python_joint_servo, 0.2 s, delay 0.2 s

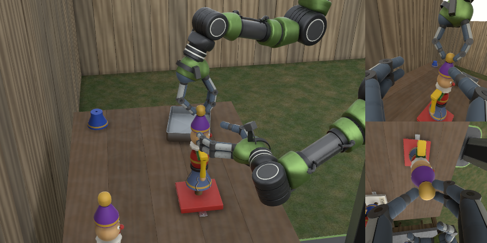R joints -21 16 92 2 -74 -165, 559 -3 325, -17 14 -97, -97 -18 14, 21, tips 0 -20 144, 12 18 147, -12 18 147. L joints 19 9 63 83 -110 -20, 548 133 328, 62 -79 0, -79 -62 0, 75, tips 0 47 146, 12 -45 147, -12 -45 147. Torso joints 836. Base. Camera 788 1139 991, -13 -84 -52, -99 16 0
right.servo_j([-0.369, 0.278, 1.598, 0.033, -1.299, -2.881])
right.gripper.move(0.021)
right.move_thumb(0.000, -0.020, 0.144)
right.move_index(0.012, 0.018, 0.147)
right.move_middle(-0.012, 0.018, 0.147)
left.servo_j([0.329, 0.149, 1.101, 1.454, -1.916, -0.346])
left.gripper.move(0.075)
left.move_thumb(0.000, 0.047, 0.146)
left.move_index(0.012, -0.045, 0.147)
left.move_middle(-0.012, -0.045, 0.147)
torso.move(0.836)
base.move(0.000, 0.000, 0.000)

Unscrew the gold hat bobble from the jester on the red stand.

right.servo_j([-0.475, 0.264, 1.616, -0.482, -1.542, -1.895])
right.gripper.move(0.028)
right.move_thumb(0.000, -0.023, 0.144)
right.move_index(0.012, 0.021, 0.146)
right.move_middle(-0.012, 0.021, 0.146)
left.servo_j([0.328, 0.151, 1.097, 1.454, -1.916, -0.347])
left.gripper.move(0.076)
left.move_index(0.012, -0.046, 0.147)
left.move_middle(-0.012, -0.046, 0.147)
